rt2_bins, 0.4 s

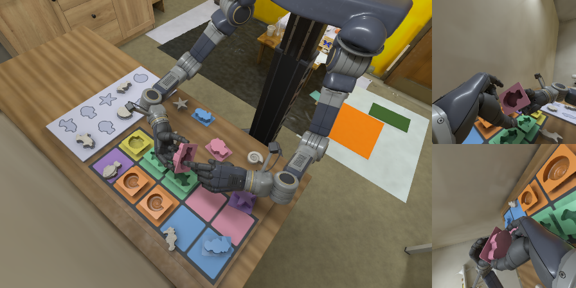R 590 -17 176, -5 96 28, 73 22 -65, 49, tips 17 3 125, 14 90 126, 6 45 63, -10 43 56, -22 41 51. L 578 48 195, 3 -89 -46, -75 29 -60, 57, tips 15 2 124, 15 -96 126, 6 -43 74, -10 -41 66, -21 -39 59. Base. Camera 812 249 783, -45 -30 -84, -63 78 6

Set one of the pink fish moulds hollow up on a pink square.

0 124 134 130 144 137 124 164 127 128 128 128 128 128 128 128 128 128 128 128 128 128 128 132 123 131 113 121 120 103 128 128 128 128 128 128 128 128 128 128 128 128 128 128 128 128 128 128
